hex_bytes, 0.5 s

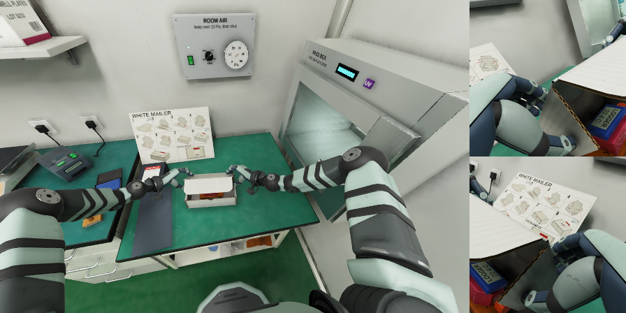R -16 582 428, -66 75 5, -40 -41 82, 43, tips 12 13 104, 17 68 105, 3 68 106, -10 67 102. L -209 582 414, 65 75 14, -29 41 -87, 47, tips 12 -10 105, 18 -69 106, 3 -69 105, -10 -71 102. Base. Camera 1492, 0 72 70, 100 0 0

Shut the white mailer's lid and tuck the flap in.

7B17D37B48118147D27AF80080080080080080080080080080080080080C85380F7FE62F8ED1737F28717F78017B07F27FF7B27FF8007AC801800800800
